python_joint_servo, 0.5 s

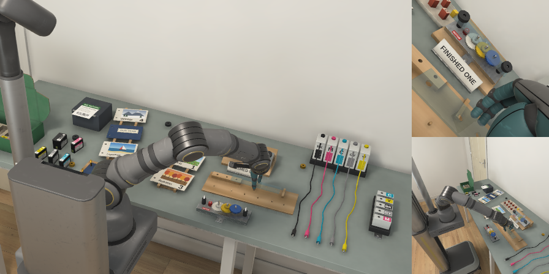R joints 78 47 39 91 4 26 -59, 459 -331 70, 0 -1 -100, 100 1 0, 27, tips 13 20 104, 20 60 105, 6 60 105. Torso joints 534. Base. Camera -894 -551 1166, 79 24 -56, 33 -94 7
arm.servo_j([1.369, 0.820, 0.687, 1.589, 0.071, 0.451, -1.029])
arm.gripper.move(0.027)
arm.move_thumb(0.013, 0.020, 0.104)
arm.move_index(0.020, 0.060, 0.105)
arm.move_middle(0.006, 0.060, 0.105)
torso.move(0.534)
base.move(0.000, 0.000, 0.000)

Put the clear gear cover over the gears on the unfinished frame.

arm.servo_j([1.831, 0.572, 0.985, 2.112, 0.207, 0.323, -1.200])
arm.gripper.move(0.013)
arm.move_thumb(0.014, 0.033, 0.101)
arm.move_index(0.019, 0.053, 0.103)
arm.move_middle(0.005, 0.053, 0.103)
